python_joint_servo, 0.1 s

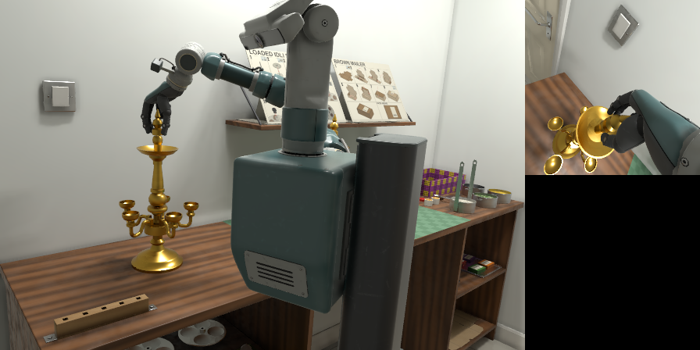R joints 128 51 -105 86 91 -77 37, 611 -250 399, 0 1 -100, 100 -5 0, 37, tips 16 21 125, 23 72 126, 6 73 126, -10 42 59, -21 40 54. Torso joints 678. Base. Camera -235 632 534, 48 -85 -21, -86 -50 5
arm.servo_j([2.239, 0.893, -1.833, 1.500, 1.582, -1.336, 0.652])
arm.gripper.move(0.037)
arm.move_thumb(0.016, 0.021, 0.125)
arm.move_index(0.023, 0.072, 0.126)
arm.move_middle(0.006, 0.073, 0.126)
arm.move_ring(-0.010, 0.042, 0.059)
arm.move_little(-0.021, 0.040, 0.054)
torso.move(0.678)
base.move(0.000, 0.000, 0.000)

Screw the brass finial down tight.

arm.servo_j([2.149, 0.928, -1.730, 1.377, 1.836, -1.280, 0.045])
arm.gripper.move(0.031)
arm.move_thumb(0.015, 0.026, 0.125)
arm.move_index(0.023, 0.068, 0.126)
arm.move_middle(0.006, 0.070, 0.126)
arm.move_ring(-0.010, 0.040, 0.066)
arm.move_little(-0.021, 0.039, 0.060)
